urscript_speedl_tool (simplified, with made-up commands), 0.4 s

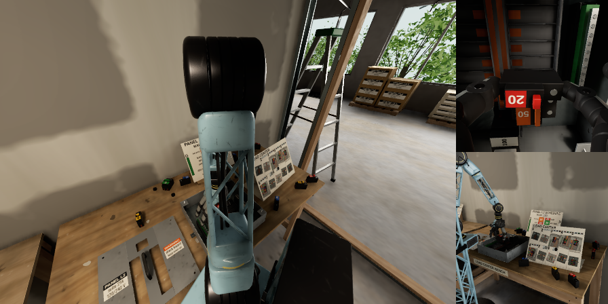R -62 713 497, -4 100 -4, -83 -6 -55, 69, tips 0 -48 176, 30 94 176, 0 44 178, -30 95 177. Base. Camera 835, 0 56 83, 100 0 0

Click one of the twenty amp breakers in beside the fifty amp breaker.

speedl(in_tool([-0.006, 0.011, 0.031, 0.01, 0.00, -0.12]), a=5)
rq_move(164)
set_thumb([0.000, 0.000, 0.000])
set_index([0.000, 0.000, 0.000])
set_middle([0.000, 0.000, 0.000])
set_ring([0.000, 0.000, 0.000])
set_base([0.000, 0.000, 0.000])
